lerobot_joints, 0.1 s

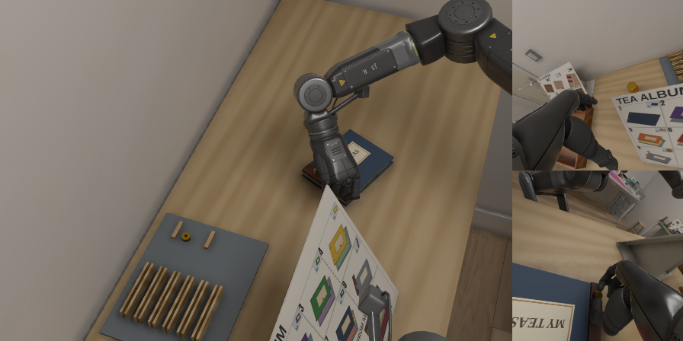R joints 90 71 -102 81 -52 82 72, 398 -402 21, 0 1 -100, -33 94 0, 5, tips 15 33 106, 18 60 108, 7 45 62, -10 43 56, -22 42 50. L joints 91 27 -45 86 50 -106 38, 587 171 318, 0 0 -100, -100 0 0, 96, tips 15 12 123, 21 -106 124, 4 -106 125, -13 -107 122, -28 -104 102. Torso joints 243. Base. Camera 649 405 1116, -6 -63 -78, -99 13 -2
{"right_j1.pos": 89.5, "right_j2.pos": 71.4, "right_j3.pos": -101.8, "right_j4.pos": 81.4, "right_j5.pos": -52.0, "right_j6.pos": 81.7, "right_j7.pos": 72.4, "right_grip.pos": 5, "right_thumb_x.pos": 14.7, "right_thumb_y.pos": 33.1, "right_thumb_z.pos": 106.1, "right_index_x.pos": 17.9, "right_index_y.pos": 60.2, "right_index_z.pos": 108.3, "right_middle_x.pos": 6.5, "right_middle_y.pos": 45.2, "right_middle_z.pos": 62.4, "right_ring_x.pos": -10.0, "right_ring_y.pos": 43.1, "right_ring_z.pos": 55.8, "right_little_x.pos": -22.0, "right_little_y.pos": 41.9, "right_little_z.pos": 50.4, "left_j1.pos": 90.5, "left_j2.pos": 26.6, "left_j3.pos": -44.7, "left_j4.pos": 85.7, "left_j5.pos": 50.5, "left_j6.pos": -106.4, "left_j7.pos": 38.4, "left_grip.pos": 100, "left_thumb_x.pos": 15.1, "left_thumb_y.pos": 12.0, "left_thumb_z.pos": 123.1, "left_index_x.pos": 21.1, "left_index_y.pos": -105.7, "left_index_z.pos": 124.2, "left_middle_x.pos": 4.0, "left_middle_y.pos": -106.2, "left_middle_z.pos": 125.3, "left_ring_x.pos": -12.5, "left_ring_y.pos": -106.9, "left_ring_z.pos": 121.5, "left_little_x.pos": -28.1, "left_little_y.pos": -104.4, "left_little_z.pos": 102.2, "t1.pos": 243.5, "forward.pos": 0.0, "left.pos": 0.0, "turn_left.pos": 0.0}

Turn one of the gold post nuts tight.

{"right_j1.pos": 89.1, "right_j2.pos": 72.1, "right_j3.pos": -101.7, "right_j4.pos": 81.7, "right_j5.pos": -51.7, "right_j6.pos": 80.0, "right_j7.pos": 73.9, "right_grip.pos": 0, "right_thumb_x.pos": 20.6, "right_thumb_y.pos": 48.2, "right_thumb_z.pos": 97.9, "right_index_x.pos": 21.8, "right_index_y.pos": 44.0, "right_index_z.pos": 99.0, "right_middle_x.pos": 6.5, "right_middle_y.pos": 44.3, "right_middle_z.pos": 62.9, "right_ring_x.pos": -10.1, "right_ring_y.pos": 43.3, "right_ring_z.pos": 55.7, "right_little_x.pos": -21.2, "right_little_y.pos": 41.1, "right_little_z.pos": 50.8, "left_j1.pos": 90.6, "left_j2.pos": 26.5, "left_j3.pos": -44.8, "left_j4.pos": 85.6, "left_j5.pos": 50.4, "left_j6.pos": -106.3, "left_j7.pos": 38.3, "left_grip.pos": 100, "left_thumb_x.pos": 15.1, "left_thumb_y.pos": 12.0, "left_thumb_z.pos": 123.1, "left_index_x.pos": 21.1, "left_index_y.pos": -105.7, "left_index_z.pos": 124.2, "left_middle_x.pos": 4.0, "left_middle_y.pos": -106.2, "left_middle_z.pos": 125.3, "left_ring_x.pos": -12.5, "left_ring_y.pos": -106.9, "left_ring_z.pos": 121.5, "left_little_x.pos": -28.1, "left_little_y.pos": -104.4, "left_little_z.pos": 102.2, "t1.pos": 243.3, "forward.pos": -0.1, "left.pos": 0.3, "turn_left.pos": 0.0}
